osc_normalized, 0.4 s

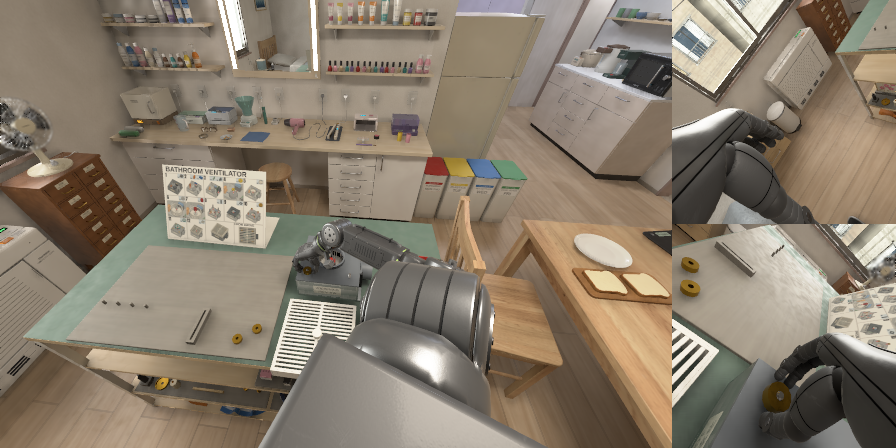R 406 -481 104, 0 0 -100, 97 26 0, 33, tips 13 16 104, 19 63 105, 5 62 105, -9 34 56, -18 33 50. L 384 415 421, 0 0 -100, -100 0 0, 81, tips 13 10 103, 18 -89 104, 3 -90 105, -11 -90 102, -24 -88 86. Base. Head -62 42. Camera 90 -74 757, 34 -66 -67, -89 -46 0

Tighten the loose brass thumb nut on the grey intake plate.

[0.000, 0.000, 0.000, 0.000, 0.000, 0.000, 0.45, 0.000, 0.032, 0.000, 0.001, -0.035, 0.003, -0.001, -0.027, 0.001, 0.000, 0.000, 0.000, 0.000, 0.000, 0.000, 0.000, 0.000, 0.000, 0.000, 0.000, 0.000, -1.00, 0.000, 0.000, 0.000, 0.000, 0.000, 0.000, 0.000, 0.000, 0.000, 0.000, 0.000, 0.000, 0.000, 0.000, 0.000, 0.000, 0.000, 0.000, 0.000, 0.000]
